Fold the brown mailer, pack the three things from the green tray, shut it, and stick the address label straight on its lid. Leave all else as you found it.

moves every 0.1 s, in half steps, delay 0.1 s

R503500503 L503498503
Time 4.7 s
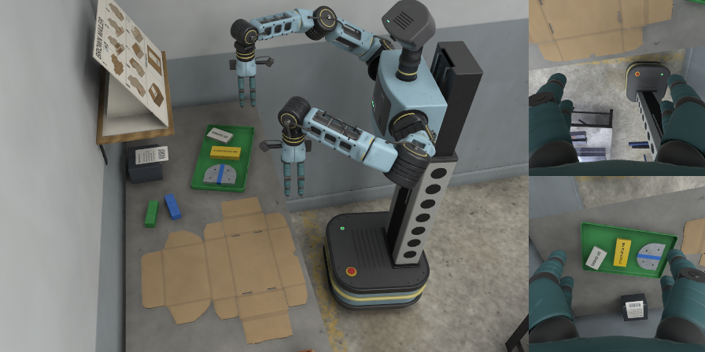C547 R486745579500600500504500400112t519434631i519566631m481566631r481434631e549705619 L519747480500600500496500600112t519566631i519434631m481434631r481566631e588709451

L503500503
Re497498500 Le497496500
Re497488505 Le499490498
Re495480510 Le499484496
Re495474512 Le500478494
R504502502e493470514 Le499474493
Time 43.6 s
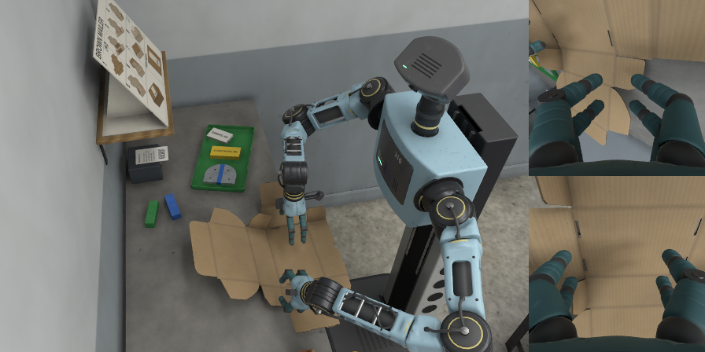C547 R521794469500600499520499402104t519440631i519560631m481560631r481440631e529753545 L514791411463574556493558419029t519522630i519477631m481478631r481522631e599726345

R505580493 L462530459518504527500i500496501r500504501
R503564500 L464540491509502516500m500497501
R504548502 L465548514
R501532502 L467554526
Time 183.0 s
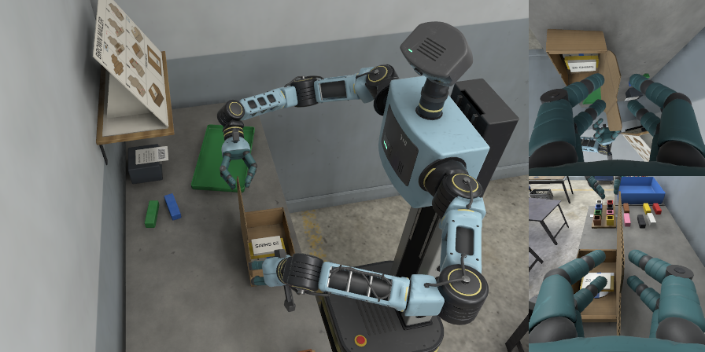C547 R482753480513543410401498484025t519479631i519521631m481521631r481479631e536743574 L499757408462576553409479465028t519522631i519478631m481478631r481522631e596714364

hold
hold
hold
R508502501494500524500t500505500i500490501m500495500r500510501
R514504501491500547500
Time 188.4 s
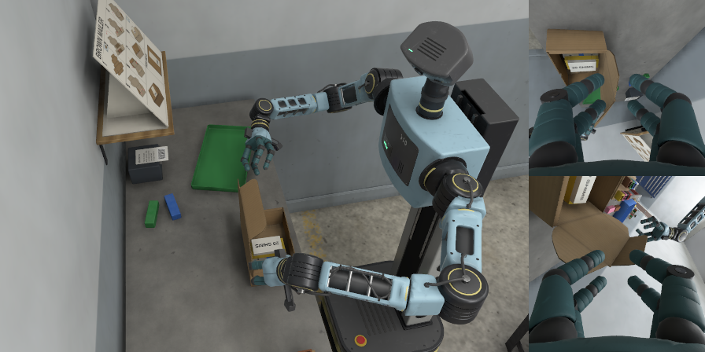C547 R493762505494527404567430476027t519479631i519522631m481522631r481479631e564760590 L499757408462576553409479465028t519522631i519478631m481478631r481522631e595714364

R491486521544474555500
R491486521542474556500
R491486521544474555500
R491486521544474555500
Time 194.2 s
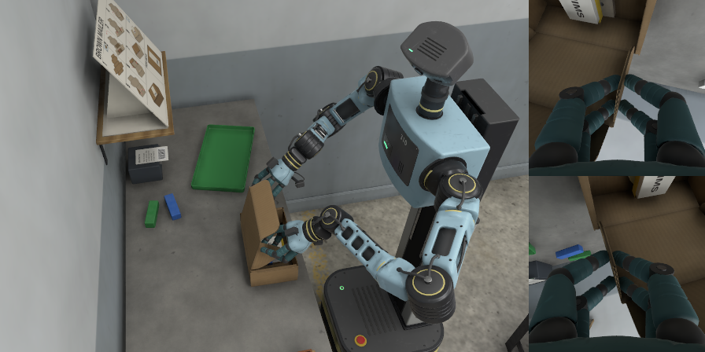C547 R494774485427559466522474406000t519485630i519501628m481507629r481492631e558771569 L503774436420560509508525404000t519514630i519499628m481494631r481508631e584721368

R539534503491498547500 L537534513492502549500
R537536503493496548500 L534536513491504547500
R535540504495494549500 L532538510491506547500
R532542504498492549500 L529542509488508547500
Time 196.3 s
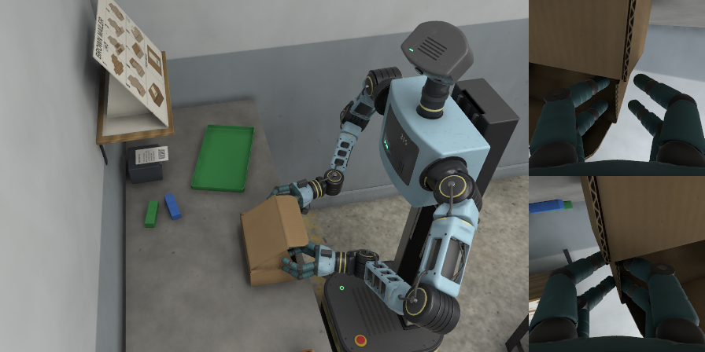C547 R505788487409500458542488410000t519486630i519502628m481507629r481492631e583775580 L516788438401502515485506401037t519531631i519479630m481476631r481528631e590742371

L520496496r500503500
Rt500503499 L530494495t500499500i500496500
L542492491
Ri500488493 L553490489
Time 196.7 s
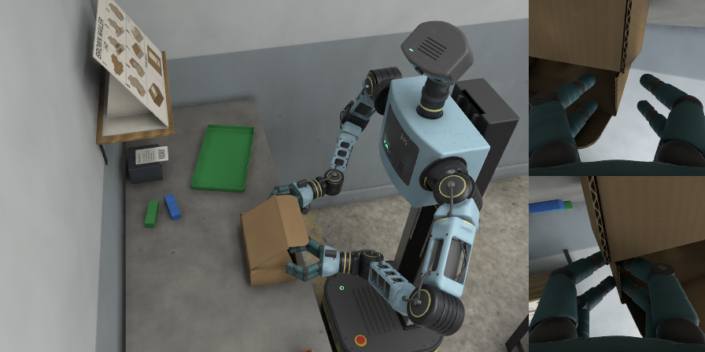C547 R505788487409500458542488410000t519486630i519502628m481507629r481492630e583775580 L520787437401502515485506401051t519534631i519467631m481466631r481535631e593741369

L557490475
L555490456r500499500
L542494435
L527498421
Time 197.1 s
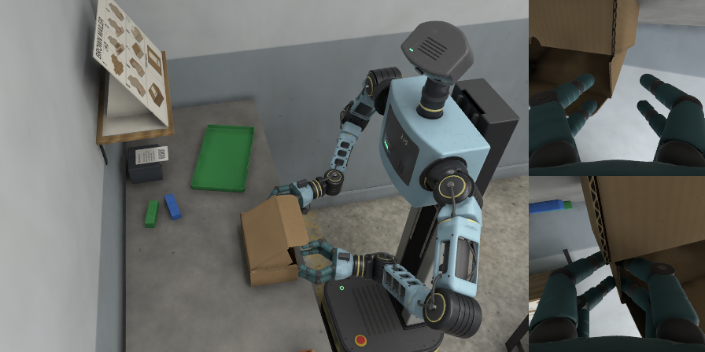C547 R505788487409500458542488410000t519486630i519502628m481507629r481492630e583775580 L528786432401502515485506401052t519534631i519466631m481466631r481534631e599739367

L507494423495494491500
L491486437485484470500
L464476452478474453500
L435472461472470442500
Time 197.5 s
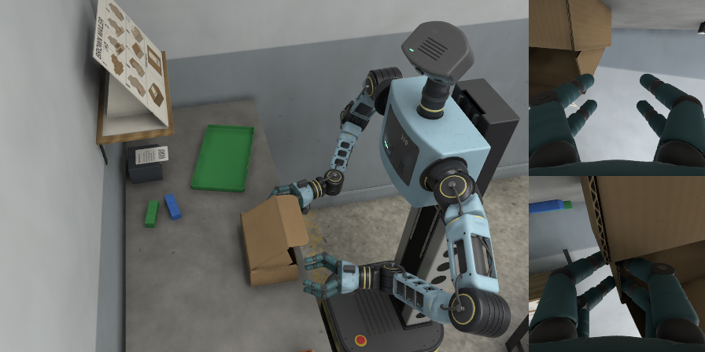C547 R505788487409500458542488410000t519486630i519502628m481507629r481492630e583775580 L528785420401511510490502400052t519534631i519466631m481466631r481534631e610731363

L423470466472470440500
L427470470472470437500
L449470478471476435500
L474470488471490435500
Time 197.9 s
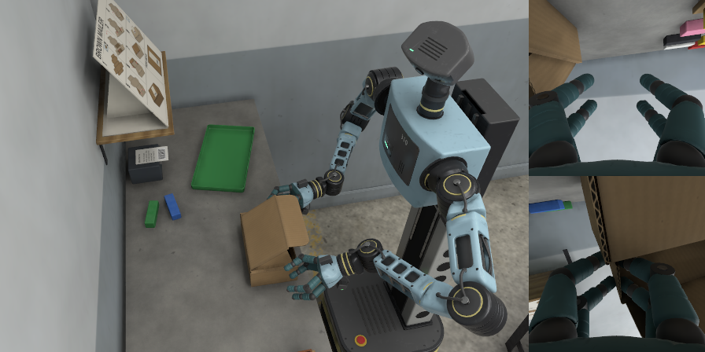C547 R505788487409500458542488410000t519486630i519502628m481507629r481492630e583775580 L515780412413547486507484401052t519534631i519466631m481466631r481534631e604726362

L497470497474508436500
L517470504478526437500
Ri500487492 L530470511482538439500
L539470514482542439500
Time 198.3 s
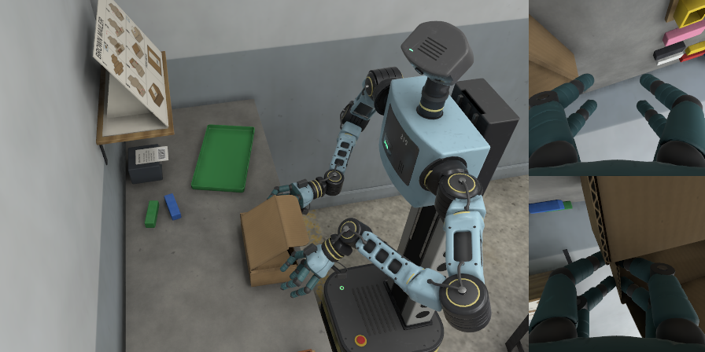C547 R505788487409500458542488410000t519486630i519502628m481507629r481492630e583775580 L516777412430569484494471404052t519534631i519466631m481466631r481534631e600721363

L536468517482544439500
L523470517482544439500
L507470523485546439500
L493468532485546442500e414460532
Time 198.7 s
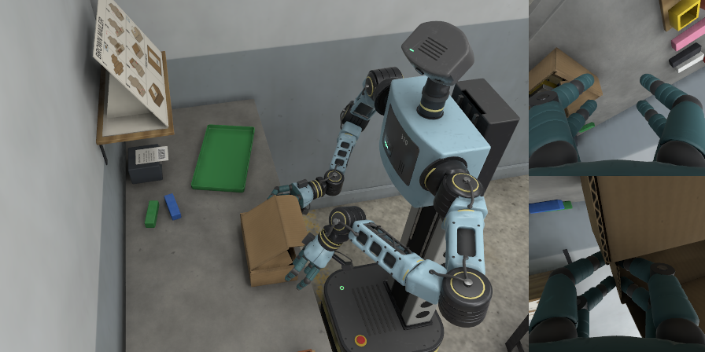C547 R505788487409500458542488410000t519486630i519502628m481507629r481492630e583775580 L521772415454588490461469413052t519534631i519466631m481466631r481534631e598716363

Re498500501 L487466553487552448500
L485464581492558457500
R503502500 L487464605497562463500
L488466621500564466500
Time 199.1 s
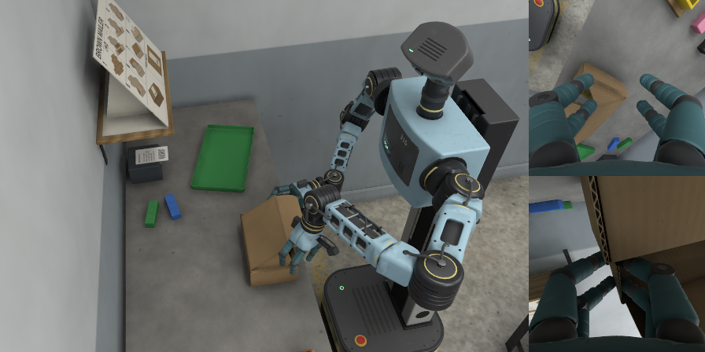C547 R505788487409500458542488410000t519486630i519502628m481507629r481492630e583775580 L520767424478597494429480432052t519534631i519466631m481466631r481534631e584709369

L487472629503564466500
L485482634505562466500
L484498632507558465500
L483514625509552464500
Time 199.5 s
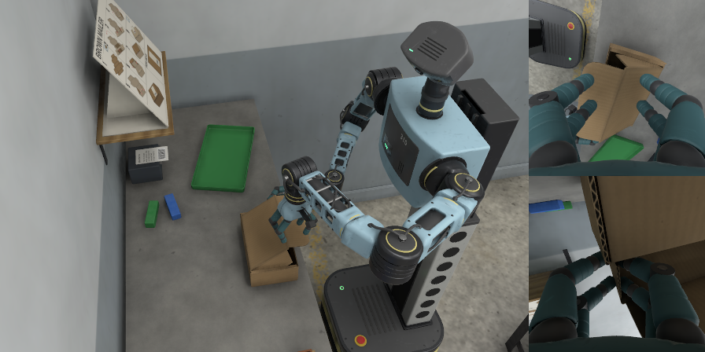C547 R505788487409500458542488410000t519486630i519502628m481507629r481492630e583775580 L517763445497600499408497462052t519534631i519466631m481466631r481534631e566706382

L485526605508542469500
L490536574507526481500
L495540544
Ri500486491 L499540517502504499500e488516520
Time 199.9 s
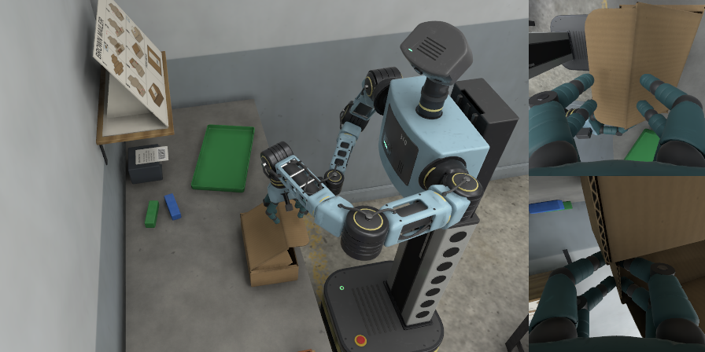C547 R505788487409500458542488410000t519486630i519502628m481507629r481493630e583775580 L515767462514599502402514484052t519534631i519466631m481466631r481534631e554710399

L501534504e497512505
Le500504500
hold
L502502499
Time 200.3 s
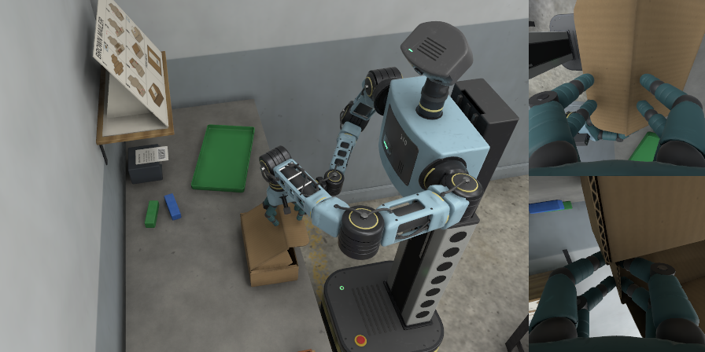C547 R506788487409500458542488410000t519486630i519502628m481507629r481493630e583775580 L515772464514599502402515485052t519534631i519466631m481466631r481534631e552712401

hold
hold
R504502502507496502500t500502500i500489494m500493497r500513494
R508502503513494502500t500501500i500496498m500497499r500504498
R511500504t500499500i500501500m500501500r500499500
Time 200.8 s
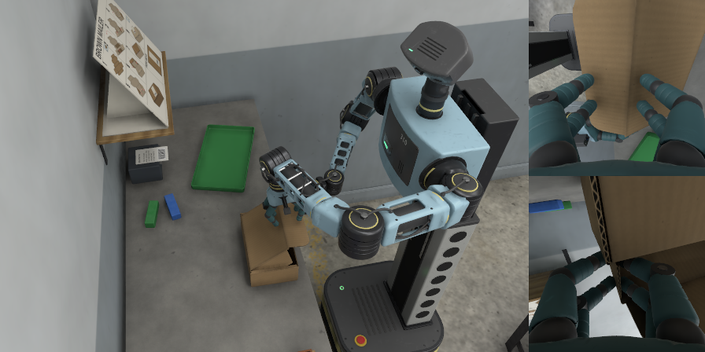C547 R506788487410500457543490410001t519486630i519503629m481508629r481492631e583775581 L515772464514599502402514485052t519534631i519466631m481466631r481534631e552712401

R512500505t500497500i500503500m500503500r500497500
R512500505504498502500t500495500i500504500m500505500r500496500
R512498505t500497500i500503499
R512498505t500501500
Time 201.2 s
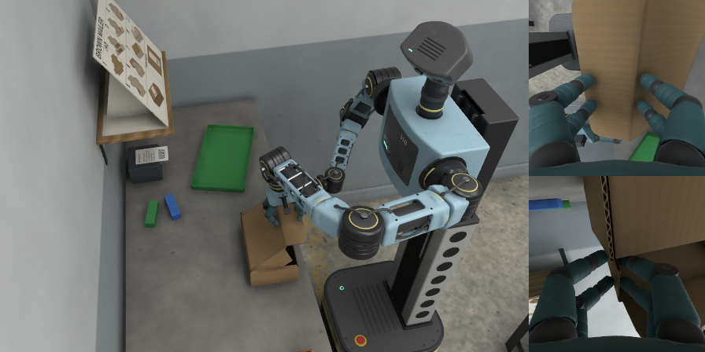C547 R507788488410501455544493411008t519482630i519506629m481511629r481488631e584774582 L515772464514599502402514485052t519534631i519466631m481466631r481534631e552712401

R515496508t500501500i500508501m500504501r500495500
R523494512i500508501m500504501r500495500
R531492515t500499501i500508502m500504501
R544490523i500506501m500504501r500497500
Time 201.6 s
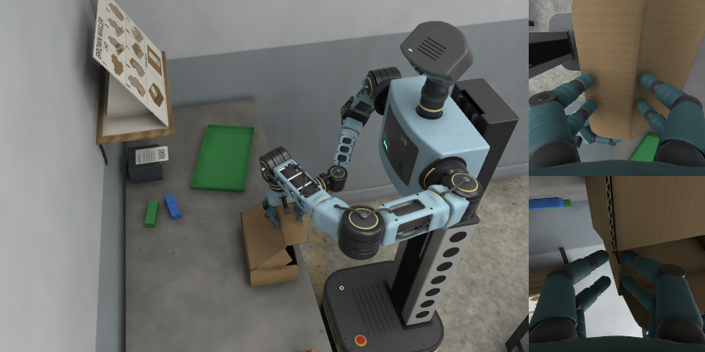C547 R510788489411501455545494411014t519483630i519513630m481515630r481484631e585773584 L515772464514599502402514485052t519534631i519466631m481466631r481534631e552712401

R549490532500500500500t500498501i500504501
R543490550
R529492565 L503500500500500503500
R508496577i500501500m500501500 L504504499497500515500
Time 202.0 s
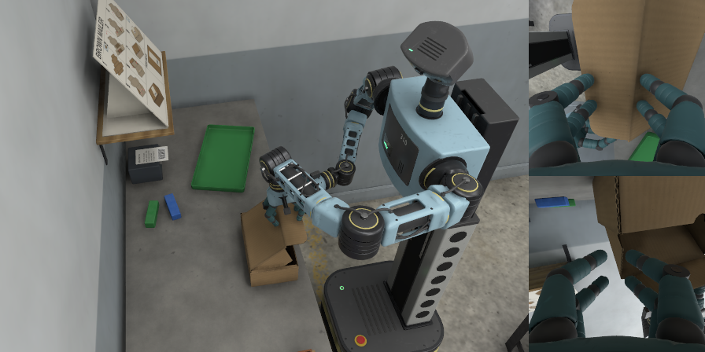C547 R517786495411502455545494411020t519481631i519518631m481518631r481481631e588769590 L515772464514599502402514485052t519534631i519466631m481466631r481534631e552712401

R491498582502500499500 L506510498496500529500
R482496565512500490500 L505514496494500539500
R477490544522498479500 L502516496494500539500t499500500
R459486522531498471500 L497518497494500536500
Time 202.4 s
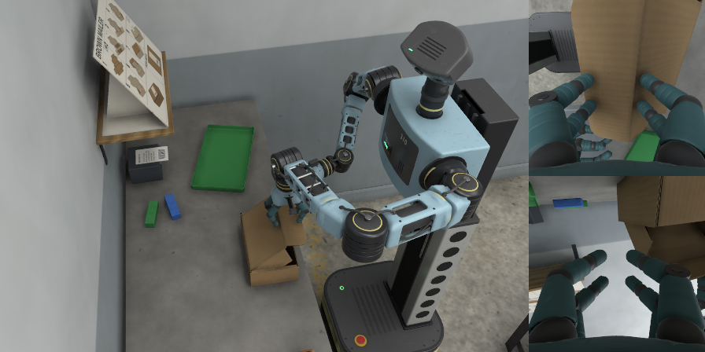C547 R516786508411506455545495411021t519481631i519518631m481519631r481481631e587758600 L515774463498600499401498485052t519534631i519466631m481466631r481534631e554711398

R440484509535496467500e439458515 L495518497496500529500r500500501
R427486504537496466500e430466504 L492520497497500524500
R426484503537496466500 L486520496499500517500
R439486505538496470500 L483520496t501500500m500502500
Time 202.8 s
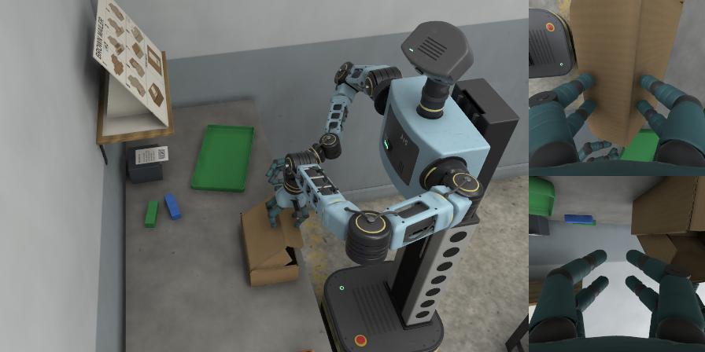C547 R506784510415530457546504411021t519481631i519518631m481519631r481481631e579750604 L513777463482598497403481485053t518534631i519466631m481465631r481534631e555711396

R455486509540494479500 L480518496500500503500i500501501
R471488512542492493500 L479518494m500503500
R480490514542488506500 L480518496500500497500m500504500
R483492514544488515500 L489522496500500506500t500500501i500503500
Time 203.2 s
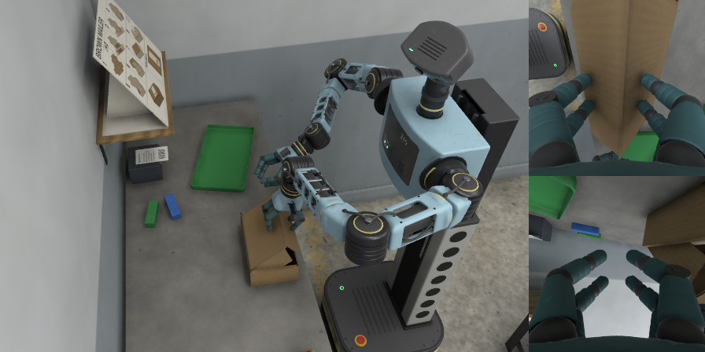C547 R498782512420548463550519416021t519481631i519518631m481519631r481481631e570746603 L510780462480598497403479485055t519534631i519464631m481464631r481534632e555712396

R486492515544488518500 L499526498497500515500m500505500
R487492516545488519500 L509532498496500527500i500504500m500505500r500499500e503500495
R490490516545488519500 L513534500496500532500m500505500r500499499
R490490516545488519500 L517534501495500534500m500505500
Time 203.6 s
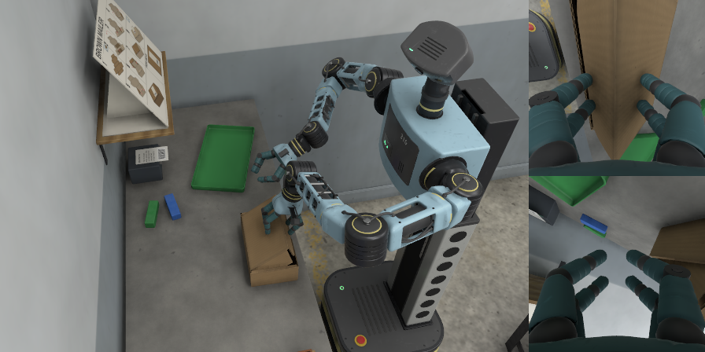C547 R495781515418548469553544428021t519481631i519518631m481519631r481481631e567745603 L510784462471596495405471485054t519534632i519465631m481465631r481534632e554713397

R490490516545488519500 L517530501496500529500t500499499
R490490516545488519500 L516520500498500507500i500503499m500505499
R493490516544488520500 L513508500503500482500
R493490516544488520500 L511502501506500464500
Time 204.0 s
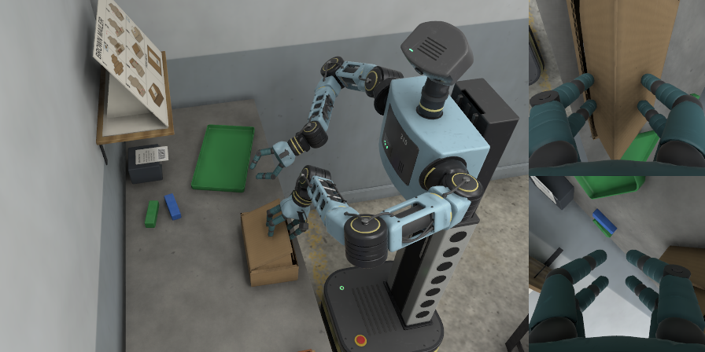C547 R493779518414546476551569448021t519481631i519518631m481519631r481481631e566744603 L512788463462592493409461486054t519536631i519466631m481466631r481536631e554714397

R496492517544486520500 L511500501509500455500t500498500i500503500
R494490518545486519500 L514504501508500454500t500494499i500507499m500506499r500492499
R497492518545488519500 L514506501509500455500t500493499i500508499m500507499r500490499
R500490518545488519500 L513510502507500462500i500507499r500489499
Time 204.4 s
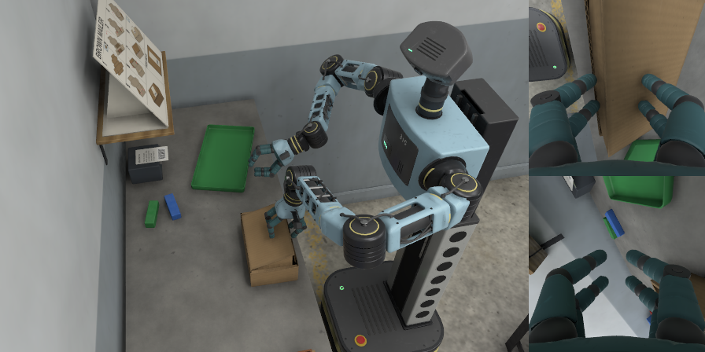C547 R492778521412542480547583469021t519481631i519518631m481519631r481481631e565743603 L513788463483598497403482485049t519535631i519471630m481471630r481535630e554715397

R506490519544488520500 L511514501507500468500t500494500i500503500
R522490523544488520500 L508518501t500497500i500499500m500499500r500495500
R534490524542488519500 L508520501t500500501i500496501m500496501r500498501
R533494517530492514500 L508520501500500494500i500495501m500495501r500501501
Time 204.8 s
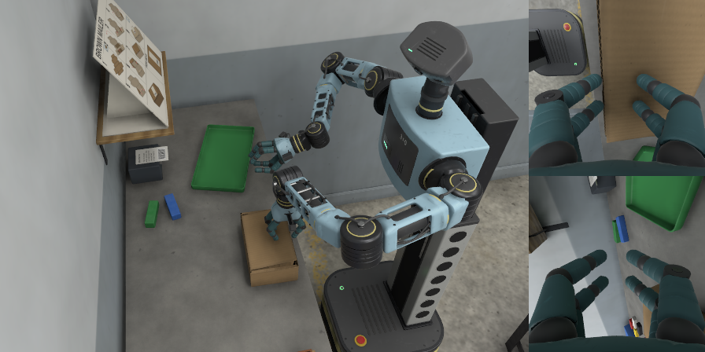C547 R494776525408536484537593498021t519481631i519518631m481519631r481481631e567740605 L514791463499600500401499484041t519530631i519474630m481474630r481529630e553718399

R521496509 L508518501t500501501m500495501r500502501
L507516499t500501500i500496500r500502500
L504514499m500497500
L504510499t500501500
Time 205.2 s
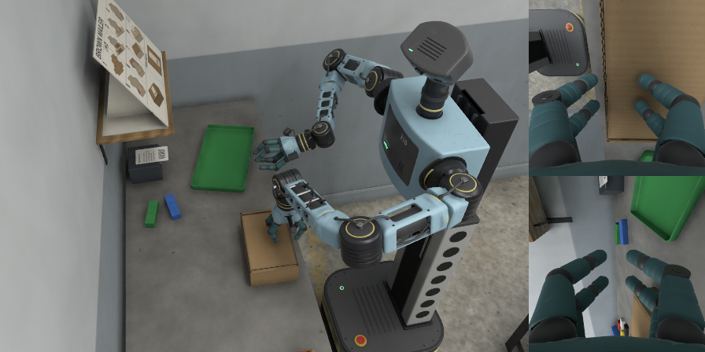C547 R496776527407534485534594505021t519481631i519518631m481519631r481481631e568738606 L515793463500600500401500484047t519532631i519469631m481469631r481531631e553720399

Lr500502500
Li500499500m500499500
hold
hold
hold
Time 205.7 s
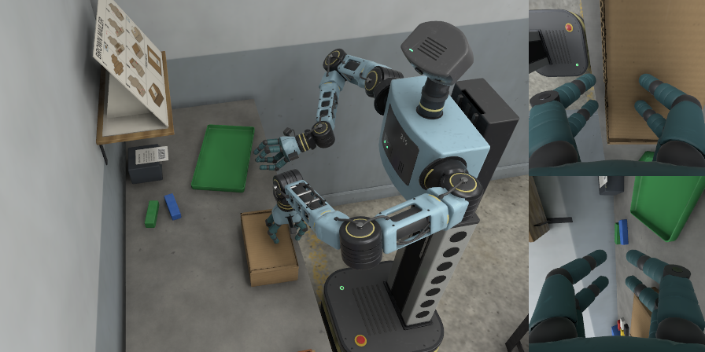C547 R496776527407534485534594505021t519481631i519518631m481519631r481481631e568739606 L515794463499600499401499484049t519533631i519468631m481468631r481531631e553720399

hold
R502500496 Lm500499500
Li500499500
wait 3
R459502498500498503500 L499488496
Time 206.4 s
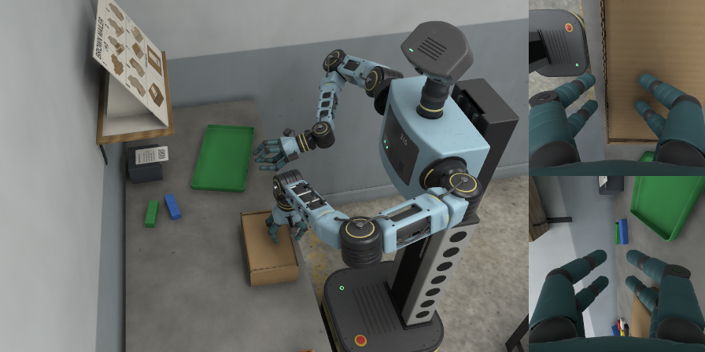C547 R496776526407534485534594505021t519481631i519518631m481519631r481481631e568739606 L515794463499600499401499484049t519533631i519468631m481467631r481531631e553720399

R416504498499498508500 L494472487502500499500e503482492
R382506498499498511500 L478456469501500502500
R372506499498500513500 L464448449500500506500t500501500i500498501m500499501r500502501
R372506499498500513500 L452446428498500510500r500502500
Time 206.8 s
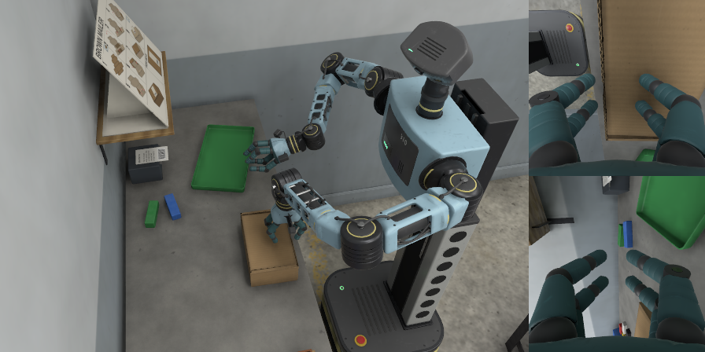C547 R486777526406531484531595505021t519481631i519518631m481519631r481481631e565742603 L514790461499600500401499484050t519533631i519467631m481467631r481532631e554718398

R371504497498500513500 L443448415498500513500m500499500
R371504497499498511500 L438450409498500513500
R370506498499498511500 L435450406498502513500
R370508498498498513500e448526439 L434448404498502513500
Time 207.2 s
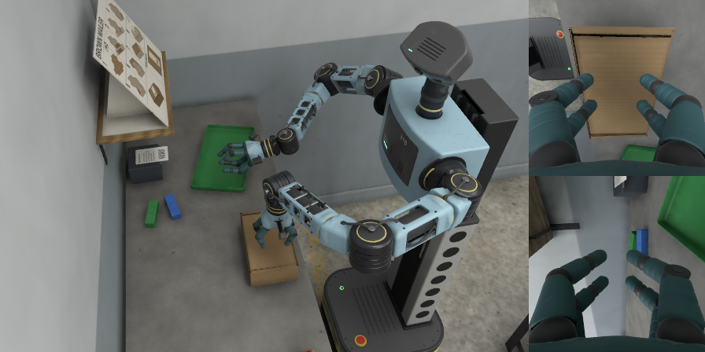C547 R461778526404523484523597504021t519481631i519518631m481519631r481481631e557749594 L503781447493600499402493484053t519534631i519465631m481466631r481534631e558713391

R371508500498500513500 L438452409498500513500
R372506499498500513500 L455464436
R378506499498500510500 L477480464
R415504499498500507500
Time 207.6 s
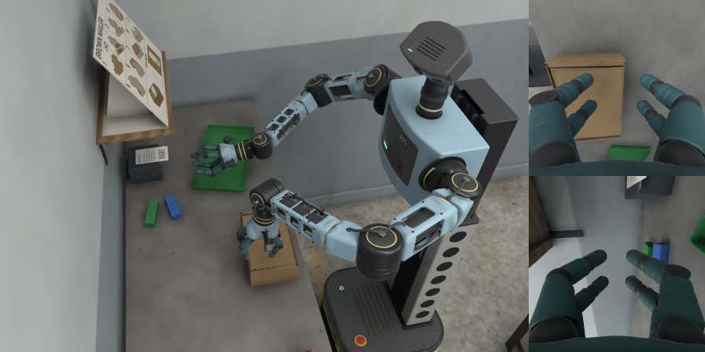C547 R442779526403517483517599503021t519481631i519518631m481519631r481481631e550752586 L494774434487599498402487485053t519534631i519465631m481466631r481534631e560711388

R455502499
R487500500
hold
hold
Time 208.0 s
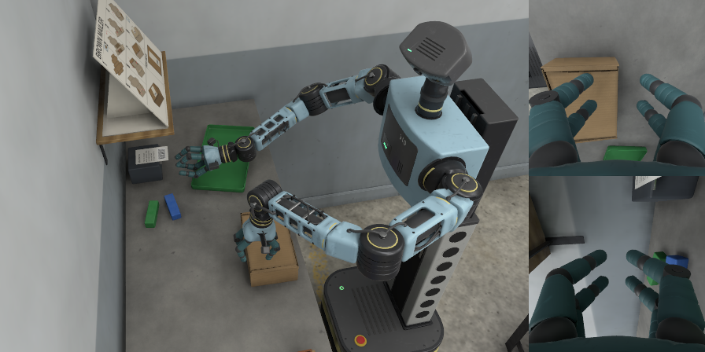C547 R430780526403514483514599502021t519481631i519518631m481519631r481481631e545754578 L493773433487599498402486485053t519534631i519465631m481466631r481534631e561711387

hold
B500496500
B502486500
B503471500
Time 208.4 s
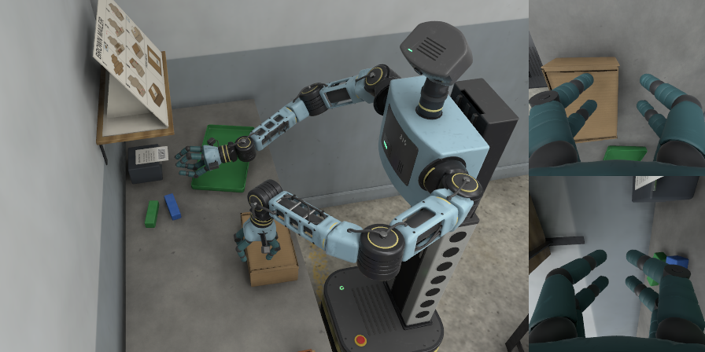C547 R430780526402514483514599502021t519481631i519518631m481519631r481481631e545754581 L492774433486599498402486485053t519534631i519465631m481466631r481534631e560711390

B505458500
B505450500
B506447500
B505450500
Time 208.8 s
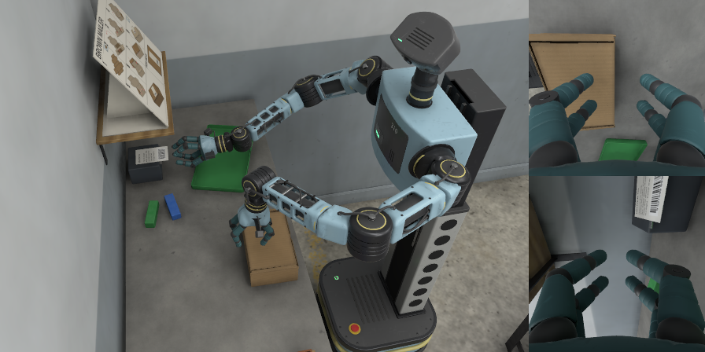C547 R425780545402514483514599502021t519481631i519518631m481519631r481481631e539754600 L487773452487599498402486485053t519534631i519465631m481466631r481534631e554711409

B504458500
B503471500
B502486500
hold
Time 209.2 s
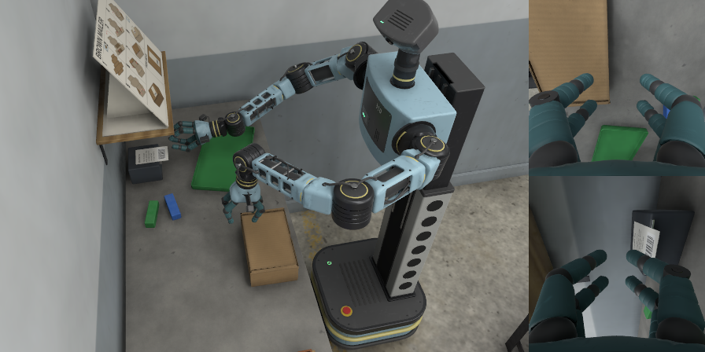C547 R420780560403514483514599502021t519481631i519518631m481519631r481481631e535754611 L482773467487599497402486485053t519534631i519465631m481466631r481534631e551711420

hold
hold
hold
hold
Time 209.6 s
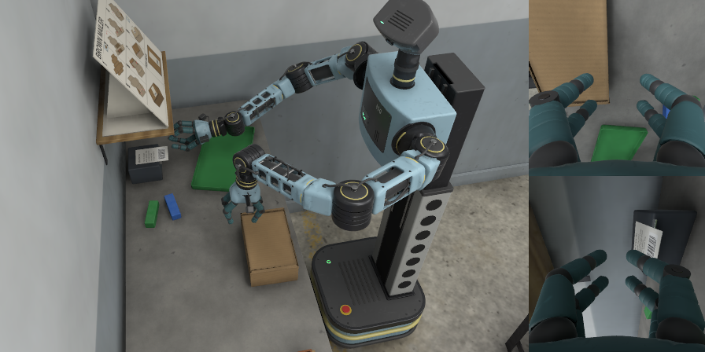C547 R420780559403514483514599502021t519481631i519518631m481519631r481481631e535754612 L483774466486599498402486485053t519534631i519465631m481466631r481534631e550711421

hold
hold
hold
R503530497
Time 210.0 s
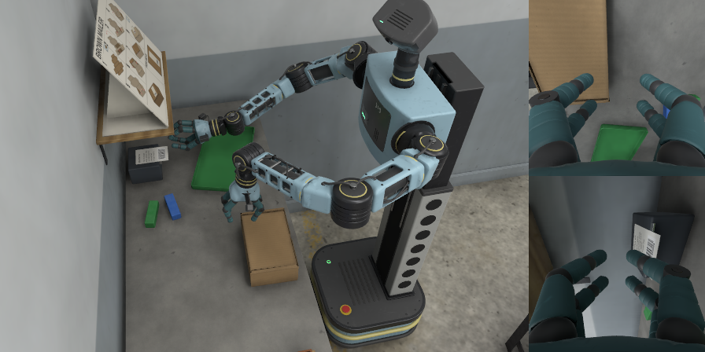C547 R420780560403514483514599502021t519481631i519518631m481519631r481481631e535754612 L482773467487599498402486485053t519534631i519465631m481466631r481534631e550711421

R503564500501500502500
R504584502
R506582500
R506556500
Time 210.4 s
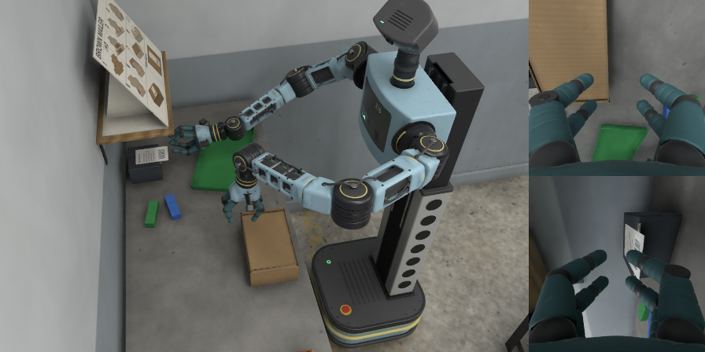C547 R420790560402514483513599502021t519481631i519518631m481519631r481481631e536760607 L482773467487599498402486485053t519534631i519465631m481466631r481534631e550711421

hold
hold
hold
hold
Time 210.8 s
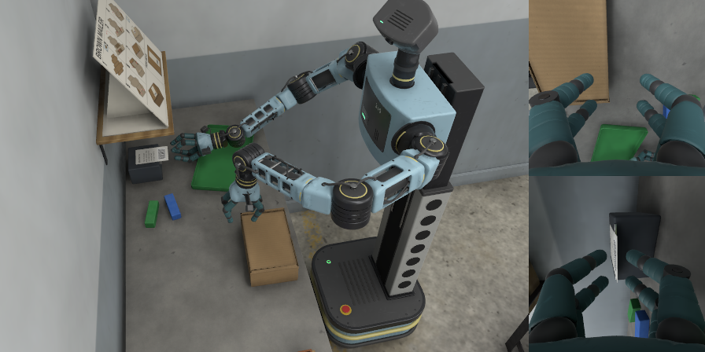C547 R420795560402514483513599503021t519481631i519518631m481519631r481481631e537761605 L482773467487599498402486485053t519534631i519465631m481466631r481534631e550711421

R502498499
hold
R493498498
R478498495
R466500495
R464502494
